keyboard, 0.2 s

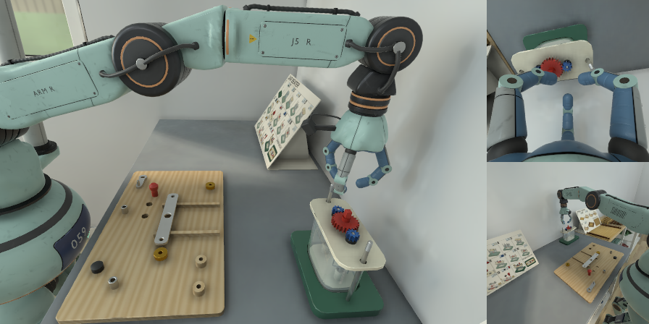R 212 280 419, 1 100 0, 58 -1 81, 36, tips 0 -27 136, 23 13 136, -22 13 135. Base. Camera 492, 2 49 87, 100 -4 0

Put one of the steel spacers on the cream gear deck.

> z79 thumb 0 -34 7 index 29 17 6 middle -29 17 6
